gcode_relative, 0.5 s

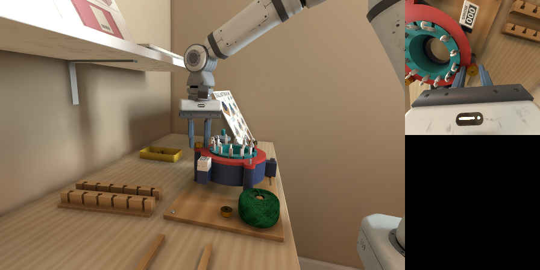R 585 -61 905, 0 0 -100, 85 53 0, 31. Base. Camera 362 482 1060, 36 -91 -22, -93 -37 3

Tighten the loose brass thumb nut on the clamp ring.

G91 G1 X0.4 Y-0.1 Z0.3 A0.0 B-0.1 C61.0 S31.0
